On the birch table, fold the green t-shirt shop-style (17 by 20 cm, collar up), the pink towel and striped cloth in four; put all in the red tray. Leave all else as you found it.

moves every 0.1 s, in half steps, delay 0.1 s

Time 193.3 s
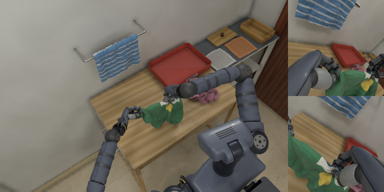C555 R513757426492600496452500588000t516546622i522559626m504556624r487552621l472553609e602722440 L476759410584540537541500409000t514447618i523441626m504442626r487448622l472447609e431752292

hold
hold
hold
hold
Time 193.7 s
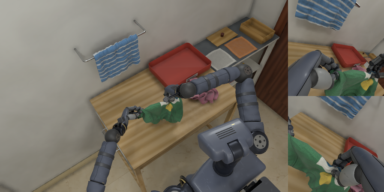C555 R513757426492600496452500588000t516546622i522559626m504556624r487552621l472553609e602722440 L476759410584540537541499409000t514447618i523441626m504442626r487448622l472447609e431752292

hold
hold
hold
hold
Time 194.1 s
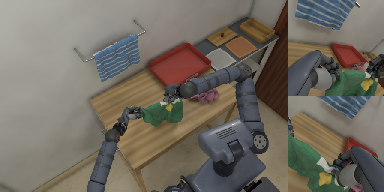C555 R513757426492600496452500588000t516546622i522559626m504556624r487552621l472553609e602722440 L476759410584540537541499409000t514447618i523441626m504442626r487448622l472447609e431752292

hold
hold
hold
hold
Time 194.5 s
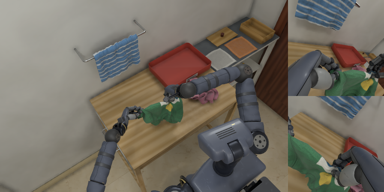C555 R513757426492600496452500588000t516546622i522559626m504556624r487552621l472553609e602722440 L476759410584540537541499409000t514447618i523441626m504442626r487448622l472447609e431752292

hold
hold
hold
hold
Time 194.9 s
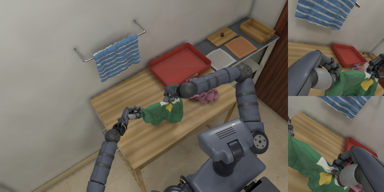C555 R513757426492600496452500588000t516546622i522559626m504556624r487552621l472553609e602722440 L476759410584540537541499409000t514447618i523441626m504442626r487448622l472447609e431752292

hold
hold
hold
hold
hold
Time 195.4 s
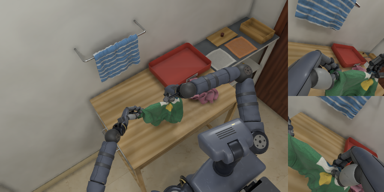C555 R513757426492600496452500588000t516546622i522559626m504556624r487552621l472553609e602722440 L476759410584540537541499409000t514447618i523441626m504442626r487448622l472447609e431752292

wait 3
R501500488 L502500486500498500500
R500500477500498500500 L504500470500496500500
R499498471500496500500 L504498462500494500500
R499498471500496500500 L504498462499494502500
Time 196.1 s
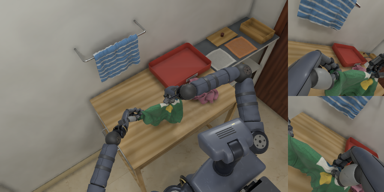C555 R513757422492600495450500587000t516546622i522559626m504556624r487552621l472553609e601722439 L477759405583540539543499410000t514447618i523441626m504442626r487448622l472447609e432751286

R499500471 L503500464499494502500
R499502471500498500500 L503502464499494502500
R499502471500496500500 L504502462500494500500
R497502470 L502500461500494500500
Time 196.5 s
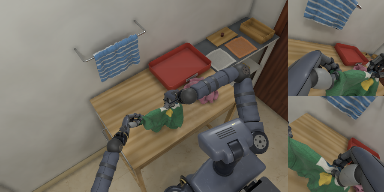C555 R513758416492600495449500586000t516546622i522559626m504556624r487552621l472553609e598720439 L477759397580541543548500412000t514447618i523441626m504442626r487448622l472447609e434752277

R496502470500496500500 L502500461498494501500
R496504470500496500500 L500502461498492501500
R496504470500496500500 L500504461499492502500
R496504470500496500500 L500504461499494504500
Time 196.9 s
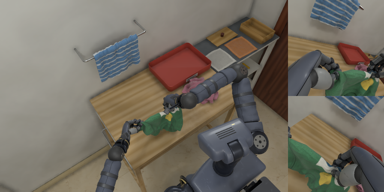C555 R512758409492600495446500584000t516546622i522559626m504556624r487552621l472553609e595719437 L477760388577543548553500415000t514447618i523441626m504442626r487448622l472447609e438753268

R494506474 L501504463497496503500
R496508476498498499500 L500506469497496503500
R495508480498498499500 L498506475497496503500
R495510486500498500500 L499508481497496503500
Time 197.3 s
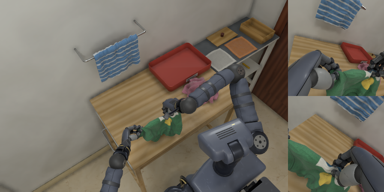C555 R511760404493600495445500583000t516546622i522559626m504556624r487552621l472553609e591719437 L477761382574545549555499417000t514447618i523441626m504442626r487448622l472447609e441754260

R496514493500498500500 L497512489497498503500
R494518498 L495516497497500503500
R490526506e493508502 L490526506497500505500
R485536510499500498500e491512504 L487536511496500507500
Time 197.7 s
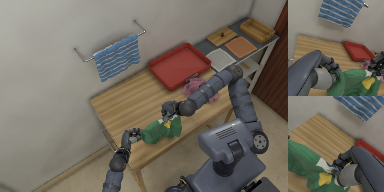C555 R509764404493600495444500583000t516546622i522559626m504556624r487552621l472553609e589720437 L475765381572549549556499417000t514447618i523441626m504442626r487448622l472447609e442754259

R482544514497500497500 L482544514494500507500
R477550517 L477548517494500507500
R476550521496500499500 L476550519494500509500
R476550521497500497500 L478548521496500509500
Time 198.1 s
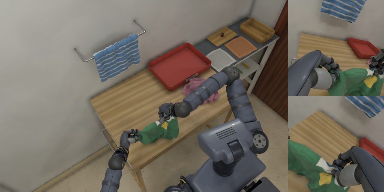C555 R504774407494600492444503583000t516546622i522559626m504556624r487552621l472553609e587726439 L471775385570555546556499417000t514447618i523441626m504442626r487448622l472447609e440755262

R477548525 L477546525494498509500
R476546527501500498500 L476544527493498511500
R485528519 L485526519
R496510507 L494510507
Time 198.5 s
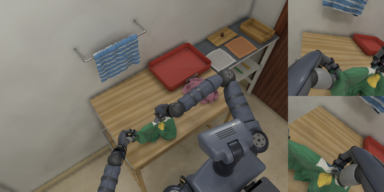C555 R500783412496600491444505583000t516546622i522559626m504556624r487552621l472553609e584731440 L466784390566560545557499418000t514447618i523441626m504442626r487448622l472447609e437755268

hold
hold
hold
hold
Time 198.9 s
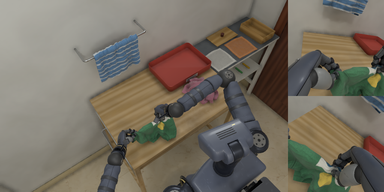C555 R500783412496600492444505583000t516546622i522559626m504556624r487551621l472553609e584732440 L466784390566560545557500418000t514447618i523441626m504442626r487448622l472447609e437755268

hold
hold
hold
hold
hold
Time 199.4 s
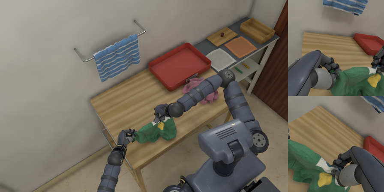C555 R500783412496600492444505583000t516546622i522559626m504556624r487551621l472553609e584731440 L466784390566560545557500418000t514447618i523441626m504442626r487448622l472447609e437755268

R500500500
hold
R491514512 L493512513497500503500
R480534528499500498500e497510503 L482532528494500509500e485494535
R473546538499500496500e489522503 L475544539491500510500
R473544540499500496500e487528503 L473542540491500510500
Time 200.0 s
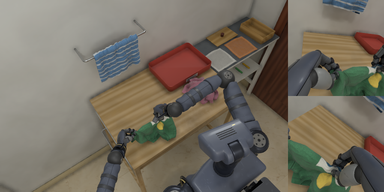C555 R498787416497600491444506583000t516546622i522559626m504556624r487551621l472553609e583734440 L464788393563564543556500417000t514447618i523441626m504442626r487448622l472447609e435755274

R474538537e489528503 L476536537493500511500
R476530535501500498500e487520501 L478530536493500511500
R479528532501500496500e486514498 L479526532493500511500
R480526530 L480524530493500511500
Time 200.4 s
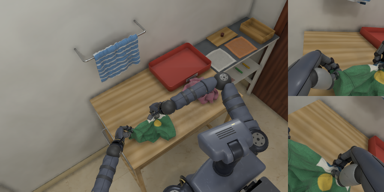C555 R492795424500600491444507583000t516546622i522559626m504556624r487551621l472553609e580739441 L459796401559571539556499417000t514447618i523441626m504442626r487448622l472447609e432755284

R478522527501500498500 L480520528494498509500
R481518526501500498500 L482516528496498509500
R483516525501500498500 L483516525496500509500
R483516525501500498500 L484516523494500507500
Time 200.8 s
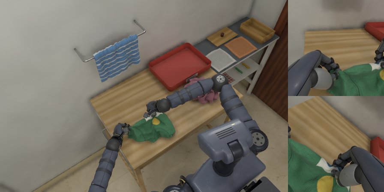C555 R488800430502600491444509583000t516546622i522559626m504556624r487551621l472553609e577742440 L454801408553577536556500417000t514447618i523441626m504442626r487448622l472447609e431755291

R484514523 L486514523494500507500
R486512521501500498500 L486510521496500507500
R489510518 L487508519496500507500
R490508516 L489508518497500505500
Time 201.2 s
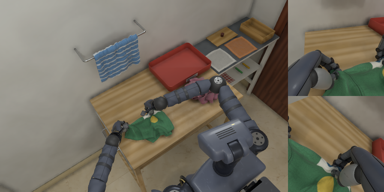C555 R485803434504600491444510582000t516546622i522559626m504556624r487551621l472553609e575744440 L452803412550580533556499417000t514447618i523441626m504442626r487448622l472447609e431755297

R488506515501500498500 L490506516497498505500
R490506516 L490506516497498505500e500492523
R490506514 L490504514497500505500
R490504514 L493504513
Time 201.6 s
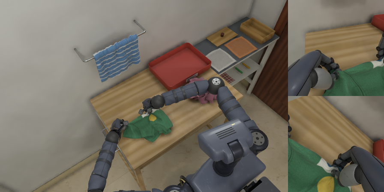C555 R482804438505599491444510582000t516546622i522559626m504556624r487551621l472553609e573745439 L449805416546583531557499418000t514446618i523441626m504442626r487448622l472447609e430754301

R493504513501500498500 L493504513497500503500
R493504513 L493504513497500503500
R494504509 L496502509499500504500
hold
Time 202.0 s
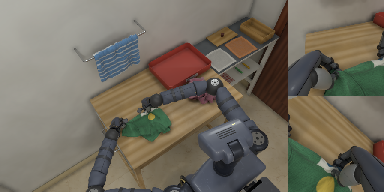C555 R481805440506599491444511582000t516546622i522559626m504556624r487551621l472553609e572746439 L448806418545584530556499417000t514446618i523441626m504441626r487448622l472447609e431754304

hold
hold
hold
hold
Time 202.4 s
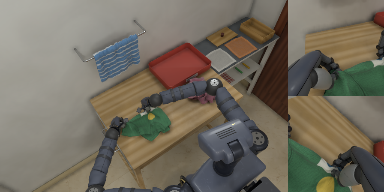C555 R481805441506599491444510582000t516546622i522559626m504556624r487551621l472553609e572746439 L447806418544585530556500417000t514446618i523441626m504441626r487448622l472447609e431754304

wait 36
R499506502 L498504501497500503500
R497512505 L497506503494500509500
R496514507 L497508505493500511500
R497512505 L497506505494500509500
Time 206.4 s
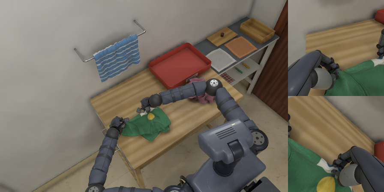C555 R480808442506599491444510582000t516546622i522559626m504556624r487551621l472553609e571747439 L447808419539588526556500417000t514446618i523441626m504441626r487448622l472447609e431754306

R497506503 L497504503
R497502503i497474488 L496500501
R497500503t503524487i497479492m500492497r500501500l500502500 Lt504485491i497521491m501511495r500499500l500499500
R499500504t500505498i498491497m500499500r500506500l500506500 L498498501t502504502i498509497m500504498r500495500l500495500
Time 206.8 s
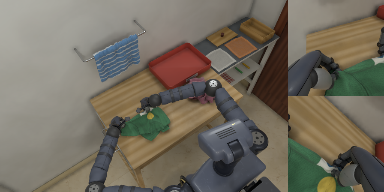C555 R479808442506599491444510582000t516546622i521559626m504556624r487552621l472553609e571748438 L446808419538589526556500417000t515447618i523441626m504441626r487448622l472447609e431753307

R499500504502500501500t499490502i500499499m500503501r500508500 L495498503t501517506i498501499m500500499r500492500
R499498504t500488503i501500499m500504501r500507500l500507500 Lt500521506i497499499m500498499r500492500l500493500
R498498501503500503500t500484502i501503499m500507500r500507500l500507500 L496498501t501525506i498497499m500495499r500493500l500493500
R498498501t500490501m500505500r500504500 L496496501t500513502i499496500m500496500r500496500
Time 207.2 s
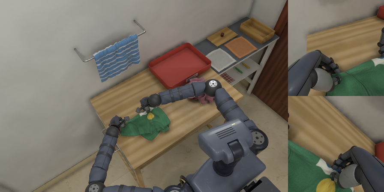C555 R479808443505600493444509583010t515534624i521560625m504560625r487560621l472562609e571748438 L445808420538589526556499417011t515466624i521440625m504440625r487440622l472439609e431753308

R499498502503500503500t500493500i500506500m500506500r500506500l500506500e500494500 L496494499i500495500m500495500r500495500l500493500
R499498502e501488498 L498496499499500502500i500496500r500496500
R499496502504500501500t500497500i500505500m500504500r500505500l500505500e502496501 L496496499t500502499i500495500m500496500r500495500l500495500e502494499
R501494502t500497500i500504500m500504500r500504500l500504500e504498501 L497494497t500502500m500496501r500496500l500497500
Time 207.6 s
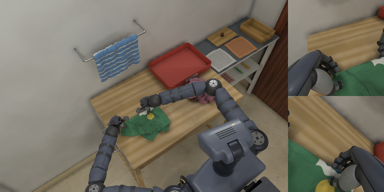C555 R479808444503600495444506583023t515528624i521566625m504566625r487566621l472568609e571747438 L444807420538589525556500417023t515472625i521434625m504435625r487434622l472432609e431753307

R505490503501498502500l500504500 L495488495500502500500t500503500i500497501r500497500l500497500
R509482504501496502500t500497500i500503500m500503500r500503500l500503500 L496484491498504501500t500503500i500497500m500497500r500497500l500496500
R515472506503494503500 L491472487497506503500
R521464508503490503500t500497500i500502500m500502500r500502500l500502500 L488464484497510505500t500503500i500498500m500497500r500497500
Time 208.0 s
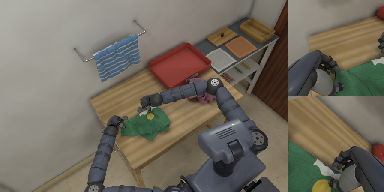C555 R481803445502600497441503581031t515524624i521570625m504570625r487570621l472572609e574745439 L442802417537590523553499416030t515476624i521430625m504431625r487430622l472427609e431751306

R526456511501488502500 L487460480496512507500t500502500
R528452511502488501500t500498500i500502500m500502500r500502500l500502500 L485456478496512509500t500502500i500498500m500498500r500498500l501498500
R532454513502486501500 L486456476494514509500
R532456511503486503500t500498500i500502500m500502500r500502500l500502500e547476510 L485458478496514507500t500502500i500498500m500498500r500499500l500498500
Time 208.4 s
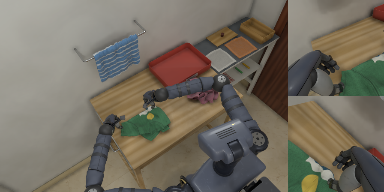C555 R486795447501600499435502576034t515522624i521572625m504572625r487572621l472574609e582741442 L439794413534593517546500411034t515478624i521429625m504428625r487428622l473426609e431748302

R534462511501486502500 L487464478496514507500m500499500r500499500
R535468509501486502500t500498500i500501500r500501500l500502500 L487468478496512509500t500502500m500498500r500499500l500499500
R535472507501488502500i500501500 L490470477497512510500i500499500m500499500r500499500l500499500
R540472506501488502500i500501500m500501500r500501500 L493472473499512510500i500498500m500499500r500498500l500498500
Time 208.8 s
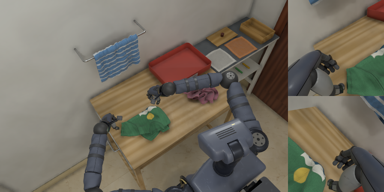C555 R495787449499600501427499568038t515520624i521573625m504573625r487574621l472576609e593738444 L436787407529595512537500407038t515480624i521427626m504426625r487426622l472424609e431747299

R542472505502486501500t500499500i500501500 L497474470499514510500m500499500
R547472502502486501500t500498500i500501500m500502500r500502500l500501500 L500474469499514510500t500501500
R551476501501486502500m500501500 L503476466501514511500m500499500
R554476500501484502500i500501500m500501500l500502500 L503476464501514513500t500502500i500499500m500499500r500499500l500499500
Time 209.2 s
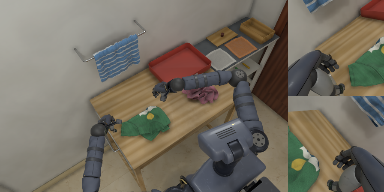C555 R503782450497600502421497561040t514519624i521574625m504575625r487575621l472577609e605737445 L436782401523597510528503404040t514480624i521425626m504426625r487425622l472423609e431746293

R556476498501484502500e569496497 L508476463501514513500
R561478497501484502500i500501500m500501500r500501500e570496494 L508476461503514513500m500499500r500499500l500499500e506494462
R563480496501484502500 L509478457503516513500
R566480494501484502500t501499500i500501500 L514478456505516514500t501501500i500499500m500499500r500499500l500499500
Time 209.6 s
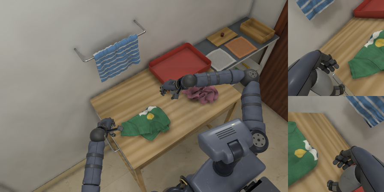C555 R516777449495600503414494551042t514519624i521575625m504576625r487576621l472578609e620737444 L437777393514599510517507402042t514482624i521425626m504424625r487424622l472422609e433745285

R570482494501484502500 L514482454505516514500
R572482494499484502500 L515482452504516516500
R574484493499482502500 L517484453504516516500
R570486492501482502500 L516486455504516516500
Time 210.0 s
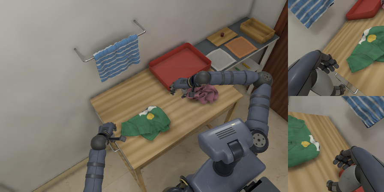C555 R531773447492600503409492540043t515518624i521576625m504576625r487576621l472578609e636741440 L440773383504599512504512401043t515482624i521424626m504424625r487423622l472422609e435748275

R545494495 L510490471504510509500
hold
L498502499
hold
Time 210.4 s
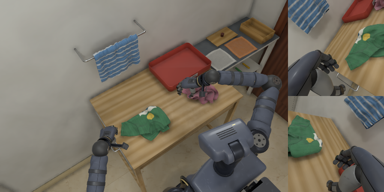C555 R536772447492600503407491536043t515518624i521576625m504576625r487576621l472578609e642742437 L441772379500599514499514401043t515482624i521424626m504424625r487423622l472422609e436749272

hold
R502498499
R502498499 L502498501
R502498499 L502498501
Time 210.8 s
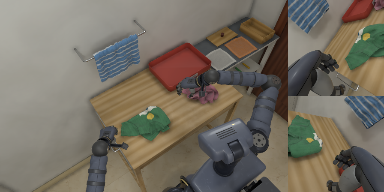C555 R537772446492600503407491536043t515518624i521576625m504576625r487576621l472578609e642742437 L441772379501599514499514401043t515482624i521424626m504424625r487423622l472422609e436749272

hold
hold
hold
hold
R492504492t500499500i500501500m500501500r500501500l500501500 L508506510t500501500l500499500
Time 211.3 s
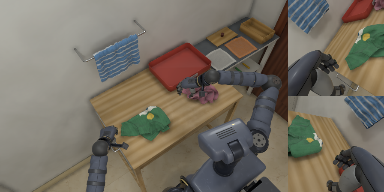C555 R537772446492600503407491536043t515518624i521576625m504576625r487576621l472578609e642742437 L441772379501599514499514401043t515482624i521424626m504424625r487423622l472422609e436749272

R483506479l500502500 L517510521498502499500i500499500m500499500r500499500
R477510471 L523514529
R475512471t500499500i500501500m500501500r500501500e475488508 L523516531t500501500i500499500m500499500r500499500l500499500
R470518465498498499500 L528522536498500499500m500499500
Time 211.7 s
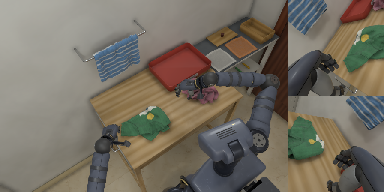C555 R533774442492600503407491536045t515517624i521577625m504577625r487577621l472580609e638741439 L445774384501599513499513401045t515483624i521423626m504423625r487423622l472421610e434747277

R467520460t500498500i500502500m500502500r500502500l500501500 L531526539t500502500i500499500m500499500r500499500l500499500
R466528458499500498500 L534532544498500501500e490486545
R464532457l500501500 L535538547i500498500m500499500r500498500l501499500
R462536457 L537544547i500499500
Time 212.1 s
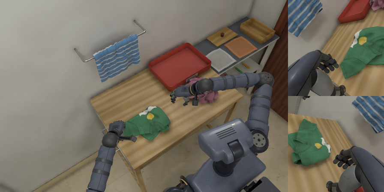C555 R526779434493600502407493536048t515515624i521578625m504578625r487579621l472581609e630740442 L451780392501599511498511401047t515485624i521422626m504422625r487422622l472420610e432745287

R464542457t500499500l500501500 L536550545498500499500t500501500i500499500m500499500l500499500
R467546460 L531554539
R470548465e454506509 L526556536
R475548471 L521554530
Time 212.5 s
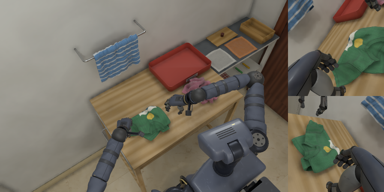C555 R518789424493600502407493536049t515515624i521578625m504579625r487579621l472581609e619742445 L459793402501600510498510401049t515485624i521421626m504421625r487420622l472419610e431747297

R481546476 L518552525
R486544484 L514550518
R488542489 L510546515
R490538491 L508540510
